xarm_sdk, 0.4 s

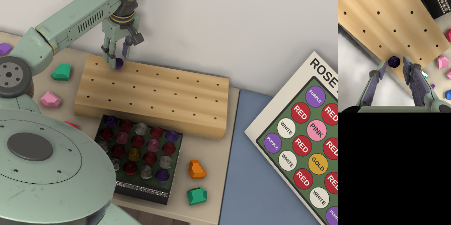R 755 258 106, 0 0 -100, -95 32 0, 42. Base. Camera -137 -300 1261, 56 23 -79, 54 -83 13
arm.set_servo_cartesian([755.4, 258.0, 106.3, 179.8, -0.2, -108.6])
arm.set_gripper_position(299)
base.move(0.0, 0.0, 0.0)

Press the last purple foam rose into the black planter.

arm.set_servo_cartesian([756.3, 257.5, 89.0, 179.8, -0.1, -108.4])
base.move(-0.1, 0.1, 0.0)
